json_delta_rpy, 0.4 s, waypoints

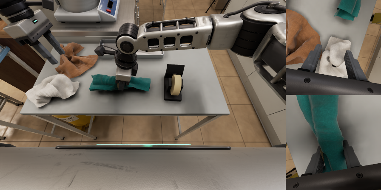R 379 89 838, -3 24 -97, 100 0 -3, 36. L 422 303 947, -17 -21 -96, -98 0 18, 48. Base. Head 0 62. Camera 104 0 1251, 47 0 -88, 0 -100 0

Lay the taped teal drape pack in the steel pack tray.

{"right": {"position": {"x": 1.0, "y": -0.1, "z": 5.0}, "rotation": {"roll": 0.1, "pitch": 0.0, "yaw": 0.1}, "grip": 0.30}, "left": {"position": {"x": 0.1, "y": -0.6, "z": -0.1}, "rotation": {"roll": 0.0, "pitch": 0.1, "yaw": 0.0}}, "base": {"forward": -0.1, "left": 0.0, "turn_left": 0.0}, "head": {"pan": 0.1, "tilt": -0.1}}
